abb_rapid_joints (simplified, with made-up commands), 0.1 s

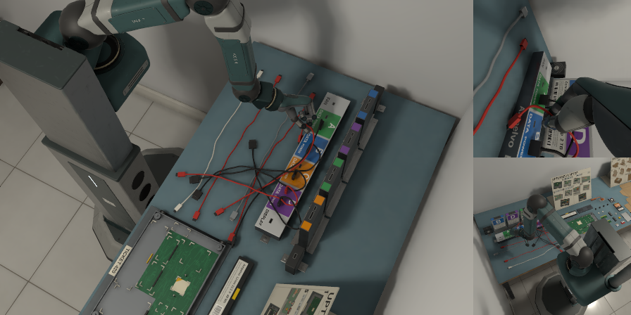R joints 69 61 115 -51 -51, 244 -517 72, -28 -58 -77, 86 -50 7, 0, tips 14 41 125, 17 51 125, 7 45 63. Torso joints 769. Base. Camera -477 -795 1431, 36 27 -89, 48 -87 -7
MoveAbsJ [68.7,60.6,115.4,-51.0,-51.0], v10, fine, tool0;
g_MoveTo 0.0;
Set_thumb [14.3,41.4,124.9];
Set_index [16.7,50.9,125.4];
Set_middle [6.6,45.0,62.6];
Set_torso [768.5];
Set_base [0.0,0.0,0.0];

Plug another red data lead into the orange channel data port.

MoveAbsJ [67.4,55.9,120.3,-50.3,-48.1], v200, fine, tool0;
Set_thumb [15.7,53.8,120.6];
Set_index [18.5,38.7,121.7];
Set_middle [6.6,45.0,62.5];
